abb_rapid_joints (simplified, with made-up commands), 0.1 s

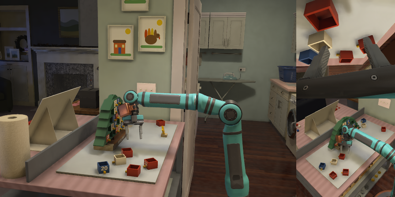R joints -6 2 88 27 100 -111, 627 162 124, -24 42 -88, -86 -50 -1, 63. Base. Camera 71 1576 638, 31 -93 -19, -95 -32 2
MoveAbsJ [-6.4,2.5,87.8,26.6,100.5,-111.5], v10, fine, tool0;
g_MoveTo 63.2;
Set_base [0.0,0.0,0.0];

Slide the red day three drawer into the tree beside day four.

MoveAbsJ [-15.9,5.2,85.6,21.4,104.3,-124.3], v400, fine, tool0;
g_MoveTo 65.3;
